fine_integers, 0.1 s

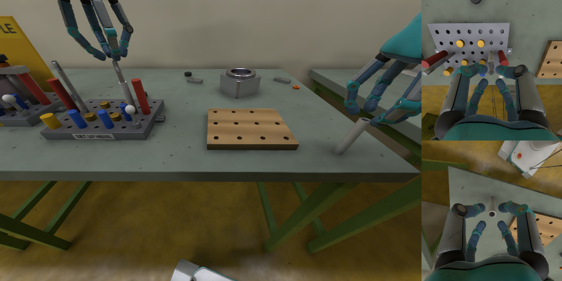R 432 -166 917, 0 -1 -100, 21 98 0, 36, tips 0 -25 123, 24 0 123, 0 25 123, -25 0 123. L 407 316 980, 1 0 -100, 88 -47 0, 24, tips 0 19 123, 19 0 123, 0 -19 123, -19 0 124. Base. Camera 157 26 1033, 71 23 -66, 31 -95 0
43152,-16637,91678,3348,31222,-78,3565,0,-2454,12312,2450,0,12302,0,2451,12302,-2461,0,12308,40715,31580,98024,26893,16195,79,2414,0,1887,12277,1891,0,12340,0,-1867,12289,-1928,0,12353,0,0,0

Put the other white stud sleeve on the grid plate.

43016,-16599,89990,3356,31206,-38,3625,0,-2448,12315,2500,0,12333,0,2501,12333,-2452,0,12333,40709,31563,97993,26898,16193,77,2473,0,1897,12277,1906,0,12339,0,-1880,12288,-1940,0,12350,-18,5,0
